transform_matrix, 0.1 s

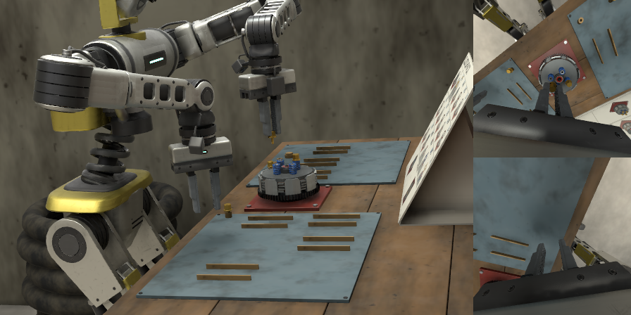R 284 -241 62, 0 0 -100, -86 -51 0, 28. L 360 -6 155, 0 0 -100, 71 70 0, 12. Base. Camera 801 -1585 471, -31 93 -22, 95 29 -10
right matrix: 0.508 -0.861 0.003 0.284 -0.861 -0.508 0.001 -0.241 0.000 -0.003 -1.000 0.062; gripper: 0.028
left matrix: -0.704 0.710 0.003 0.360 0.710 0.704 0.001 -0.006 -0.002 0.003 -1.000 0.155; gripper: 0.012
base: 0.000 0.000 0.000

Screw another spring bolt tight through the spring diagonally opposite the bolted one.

right matrix: 0.508 -0.861 0.002 0.284 -0.861 -0.508 0.001 -0.241 0.000 -0.003 -1.000 0.062
left matrix: -0.745 0.667 0.000 0.362 0.667 0.745 -0.005 -0.011 -0.004 -0.004 -1.000 0.134; gripper: 0.008
